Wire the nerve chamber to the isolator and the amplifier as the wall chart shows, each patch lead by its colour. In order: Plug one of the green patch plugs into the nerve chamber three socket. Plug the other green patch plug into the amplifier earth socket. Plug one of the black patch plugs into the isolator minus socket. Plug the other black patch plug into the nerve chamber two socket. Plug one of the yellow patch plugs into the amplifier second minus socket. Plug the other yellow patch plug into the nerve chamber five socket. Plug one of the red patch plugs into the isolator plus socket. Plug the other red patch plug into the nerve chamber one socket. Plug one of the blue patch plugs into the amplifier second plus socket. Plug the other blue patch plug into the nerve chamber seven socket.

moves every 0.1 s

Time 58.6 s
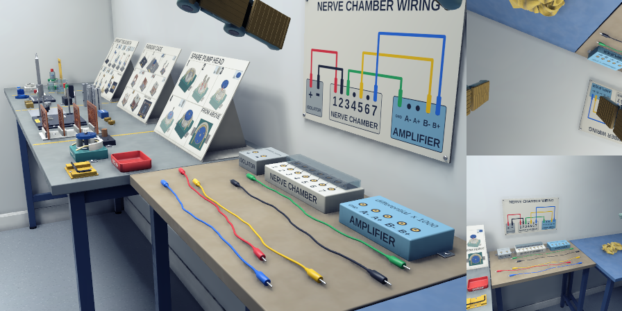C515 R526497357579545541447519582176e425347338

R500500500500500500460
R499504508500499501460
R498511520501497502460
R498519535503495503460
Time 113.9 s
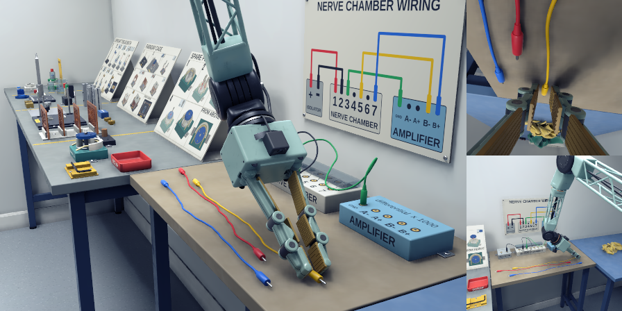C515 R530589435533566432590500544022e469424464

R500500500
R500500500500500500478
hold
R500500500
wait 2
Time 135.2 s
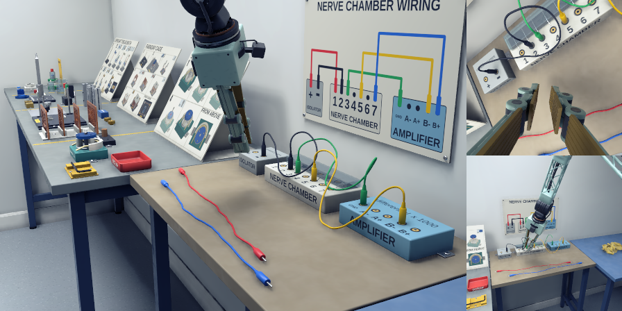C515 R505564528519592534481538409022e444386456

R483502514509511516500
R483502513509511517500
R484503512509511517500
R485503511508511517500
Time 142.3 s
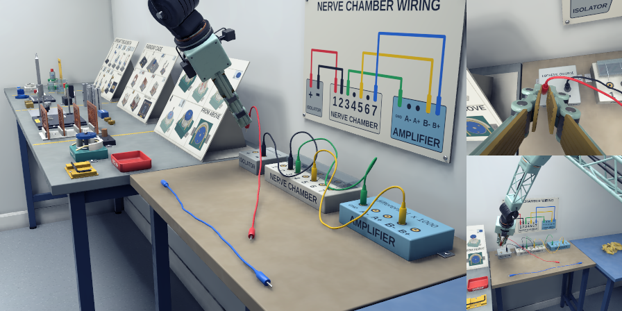C515 R506561577545582535531523408010e428401484

R511514507488492486500
R508522506488492487500
R505525505491494491500
R503526503495498495500
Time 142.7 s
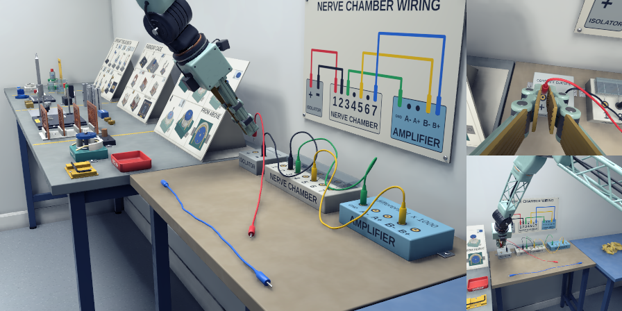C515 R510569579554579528543502410010e426410491

R501518502
R500508501
R499501500500499500500
hold
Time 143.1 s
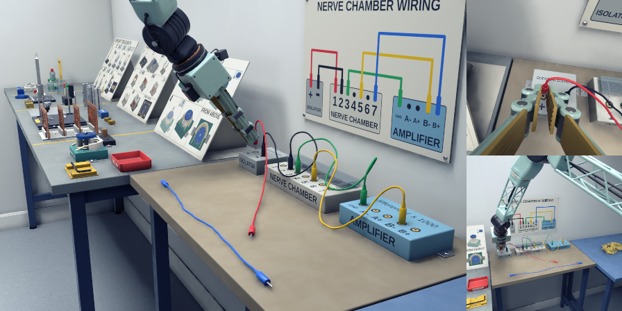C515 R510573580556579527544500410010e426414494

hold
hold
R500503500
R500506500499500500500
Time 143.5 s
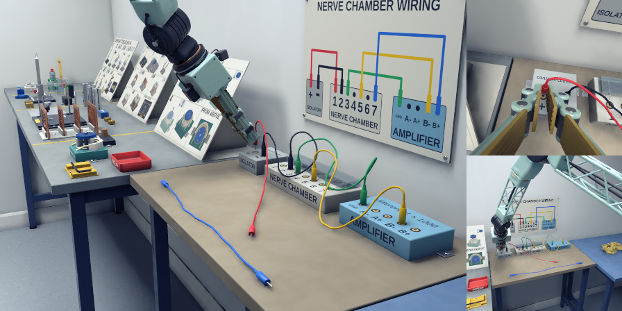C515 R510573580555579527544500410010e427415494

R500507500
R500506500
R500507500
R500509500
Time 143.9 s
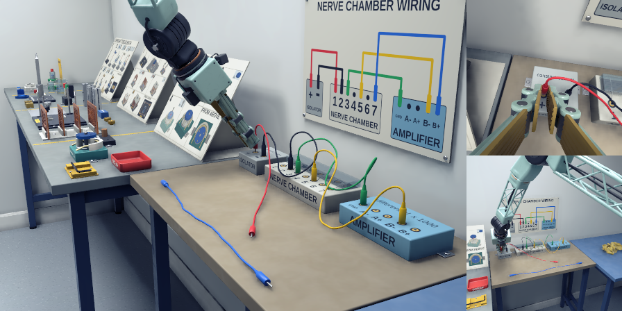C515 R510576580556579526544499410010e427417495

R500511500
R500512500
R500514500
R501515500
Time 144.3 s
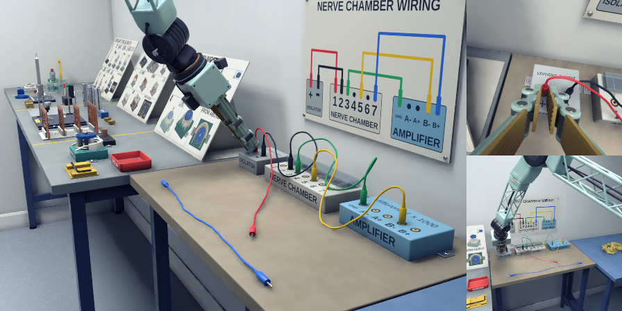C515 R510579580556578526544499410010e427419496

hold
hold
R500507500
R500503499
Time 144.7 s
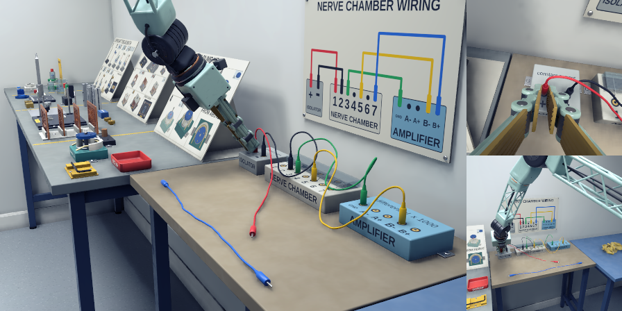C515 R510579580557578526544499410010e427419496

R500501499
R500500499
hold
hold
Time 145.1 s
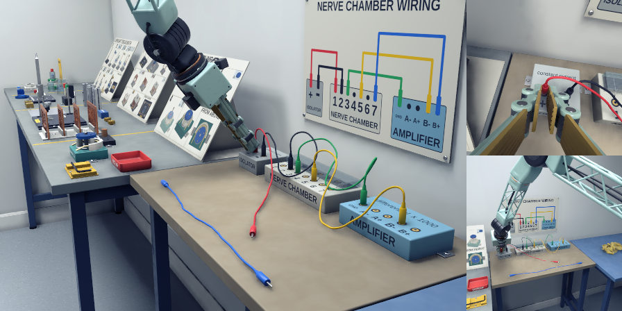C515 R510578580555579526544499410010e427418495

R500500500500500500511
hold
hold
hold
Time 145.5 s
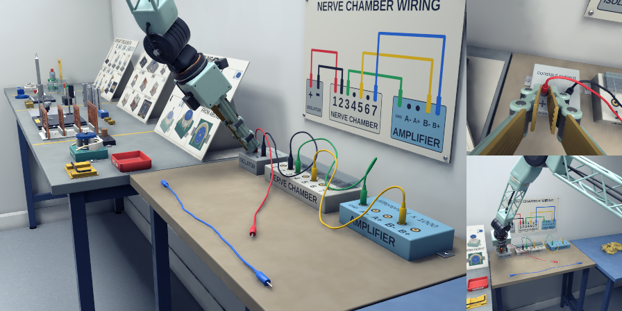C515 R510578580556579526544499410019e427418495

hold
hold
hold
hold
R493489496499500500500
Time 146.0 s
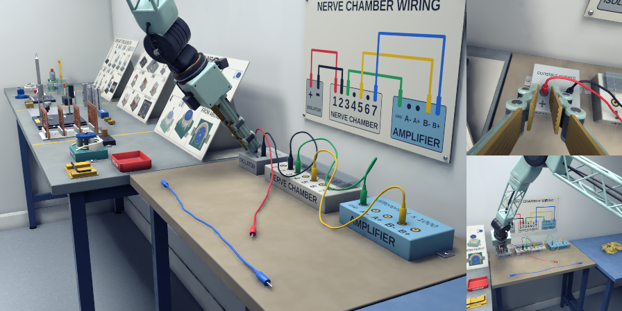C515 R510578580555579526544499410022e427418495

R485478491499499501500
R478467483500495503500
R478467475500491505500
R485473468501488508500
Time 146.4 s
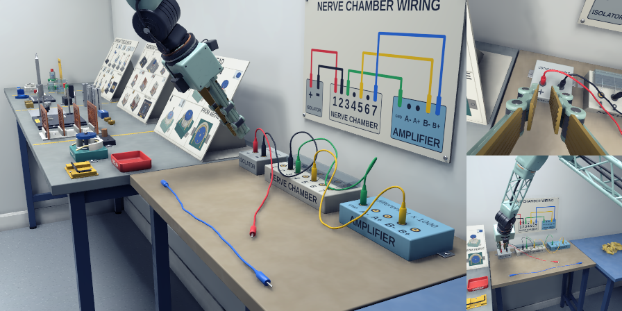C515 R502566572550581531552501414022e424404488

R491482465501486512500
R499494462500486514500
R502499462500486514500
R503502464500487514500
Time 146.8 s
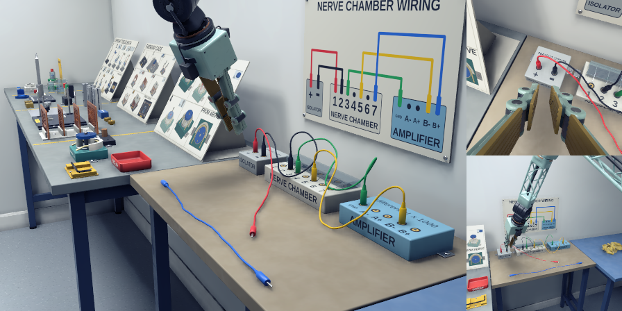C515 R501561559530587540566511426022e432392473

R504507464499488514500
R505507464497488513500
R506506463495487513500
R507505462494486513500
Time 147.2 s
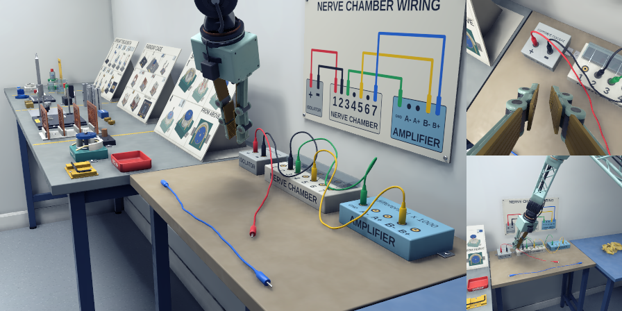C515 R503563545508592539576520438022e444392462

R509505462492485513500
R508505464491485511500
R508505466489485510500
R507504468488486508500
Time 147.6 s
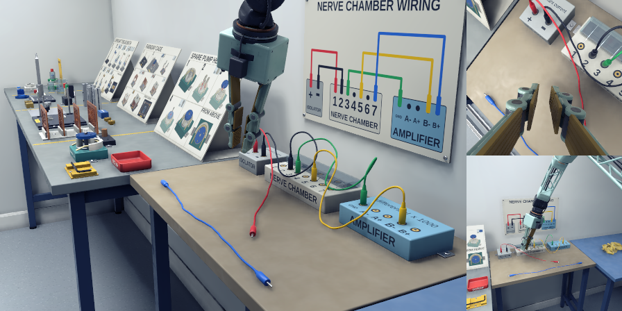C515 R506565531487595527584525452022e455396456

R508503470486486506500
R506504473485487505500
R506504475484487504500
R505505476483488503500
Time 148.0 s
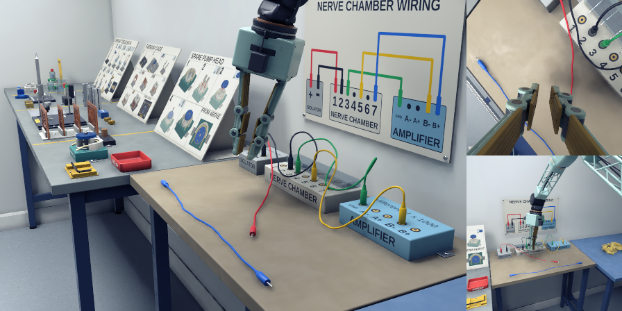C515 R508566519477597505590523463022e460404458

R505505478482489501500
R504507480482489500500
R504507482481490500500
R503508483481490499500
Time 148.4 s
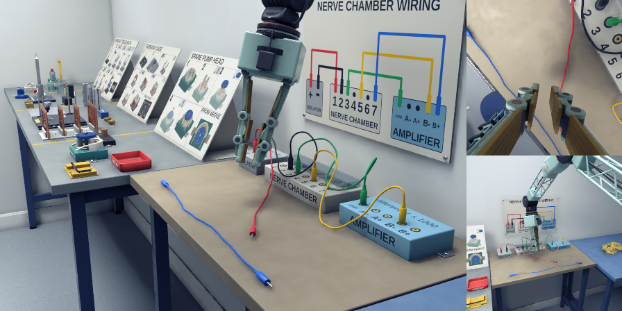C515 R509568512477596482594518471022e461413465

R503509485481491499500
R502509485480491498500
R502510486480491497500
R501511487480491497500
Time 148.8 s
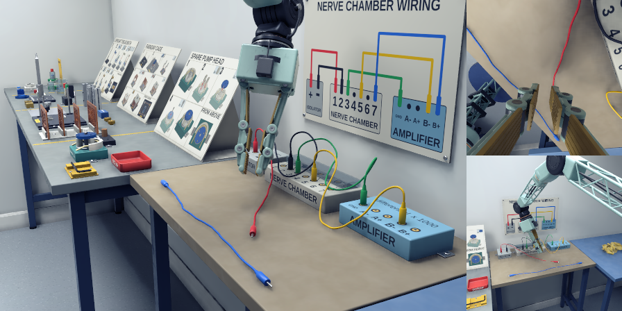C515 R510572505483587454598509480022e459426475

R501512486480492496500
R501515485480493496500
R501516482480494497500
R502518480483495498500
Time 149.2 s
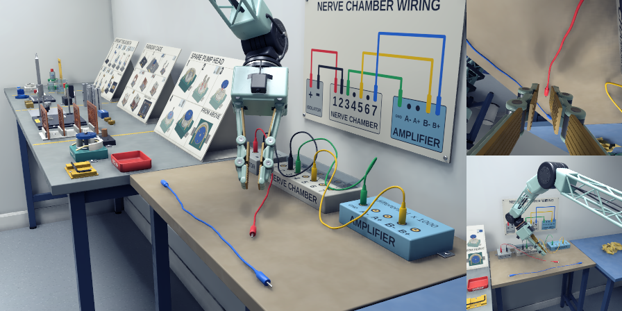C515 R511577499490572432599502488022e457441485

R502518479488498499500
R501513483493500499500
R502508491497500500500
hold
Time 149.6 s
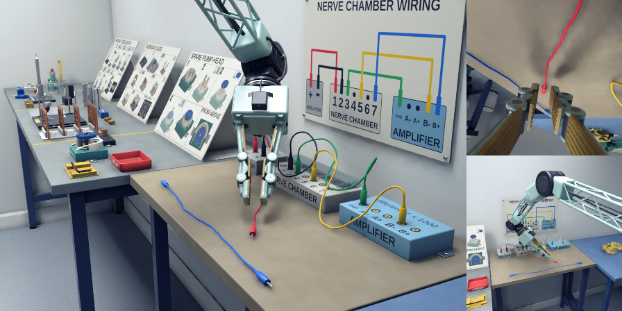C515 R511582493491566426599500488022e459451487

R500499500
hold
R499501497
R499503490
